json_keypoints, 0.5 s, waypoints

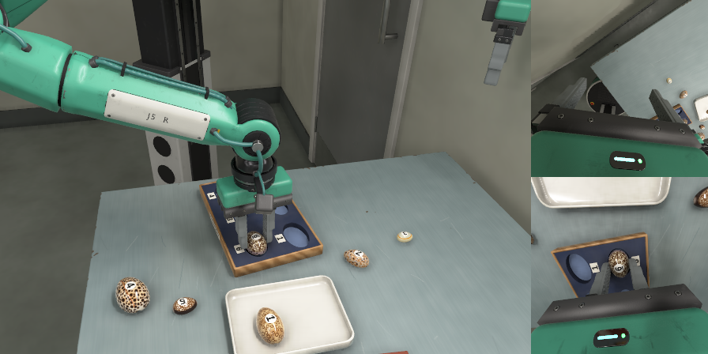R 381 -409 888, -1 0 -100, -64 -77 0, 33. L 651 -14 1108, 0 0 -100, 0 -100 0, 110. Camera 682 -893 1412, -41 71 -58, 87 50 0
{"right": {"points": [381.6, -409.9, 1007.8, 397.9, -389.0, 887.8, 364.0, -429.7, 887.8]}, "left": {"points": [651.3, -14.6, 1228.0, 651.0, -79.3, 1107.9, 651.0, 50.7, 1108.2]}}

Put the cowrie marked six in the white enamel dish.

{"right": {"points": [436.1, -437.8, 1054.9, 450.2, -419.3, 935.0, 420.5, -454.9, 934.9]}, "left": {"points": [651.0, -14.2, 1228.2, 651.0, -79.0, 1108.1, 650.9, 51.0, 1108.3]}}
